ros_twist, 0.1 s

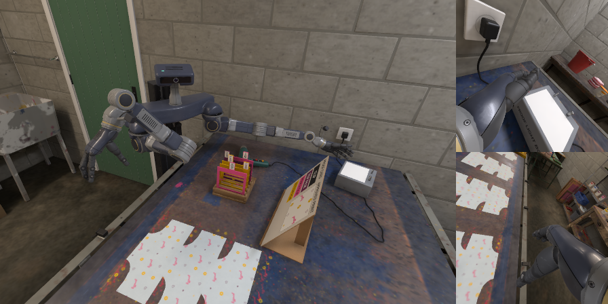R 388 -440 343, 14 6 -99, 12 -99 -5, 96, tips 15 -12 123, 21 106 124, 4 106 125, -13 107 122, -28 104 102. L 695 723 126, 92 -13 -37, -11 -99 8, 19, tips 65 -90 86, 31 -120 115, 5 -127 122, -19 -119 118, -43 -102 101. Base. Camera 1091 -543 790, -64 57 -51, 64 77 5

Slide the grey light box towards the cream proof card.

right_twist: {linear: {x: 0.000, y: 0.000, z: 0.000}, angular: {x: 0.00, y: 0.00, z: 0.00}}
right_gripper: {position: 0.096}
right_thumb: {thumb_x: 0.000, thumb_y: 0.000, thumb_z: 0.000}
right_index: {index_x: 0.000, index_y: 0.000, index_z: 0.000}
right_middle: {middle_x: 0.000, middle_y: 0.000, middle_z: 0.000}
right_ring: {ring_x: 0.000, ring_y: 0.000, ring_z: 0.000}
right_little: {little_x: 0.000, little_y: 0.000, little_z: 0.000}
left_twist: {linear: {x: 0.013, y: -0.008, z: -0.052}, angular: {x: -0.03, y: -0.02, z: -0.01}}
left_gripper: {position: 0.007}
left_thumb: {thumb_x: -0.016, thumb_y: -0.010, thumb_z: -0.009}
left_index: {index_x: 0.000, index_y: 0.035, index_z: 0.011}
left_middle: {middle_x: 0.000, middle_y: 0.037, middle_z: 0.011}
left_ring: {ring_x: 0.005, ring_y: 0.036, ring_z: 0.011}
left_little: {little_x: 0.008, little_y: 0.022, little_z: 0.010}
cmd_vel: {linear: {x: 0.000, y: 0.000}, angular: {z: 0.00}}
